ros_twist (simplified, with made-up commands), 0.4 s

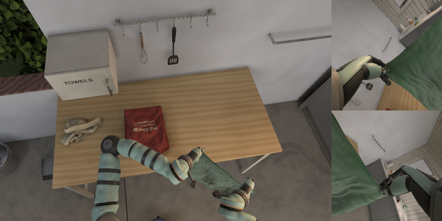R 510 -99 1339, 30 -26 -92, 95 0 31, 0, tips 13 33 105, 19 44 106, 4 32 101. L 487 144 1328, 31 0 -95, -95 0 -31, 0, tips 18 -58 97, 17 -67 105, 5 -27 98. Base. Camera 165 63 2335, 36 30 -89, 64 -77 0

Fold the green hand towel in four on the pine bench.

right_twist: {linear: {x: 0.001, y: -0.001, z: -0.001}, angular: {x: 0.00, y: 0.00, z: 0.00}}
right_gripper: {position: 0.000}
right_thumb: {thumb_x: 0.000, thumb_y: 0.000, thumb_z: 0.000}
right_index: {index_x: 0.000, index_y: 0.000, index_z: 0.000}
right_middle: {middle_x: 0.000, middle_y: 0.000, middle_z: 0.000}
left_twist: {linear: {x: 0.001, y: -0.001, z: 0.000}, angular: {x: 0.00, y: 0.00, z: 0.00}}
left_gripper: {position: 0.000}
left_thumb: {thumb_x: 0.000, thumb_y: 0.000, thumb_z: 0.000}
left_index: {index_x: 0.000, index_y: 0.000, index_z: 0.000}
left_middle: {middle_x: 0.000, middle_y: 0.000, middle_z: 0.000}
cmd_vel: {linear: {x: 0.020, y: -0.080}, angular: {z: -0.241}}
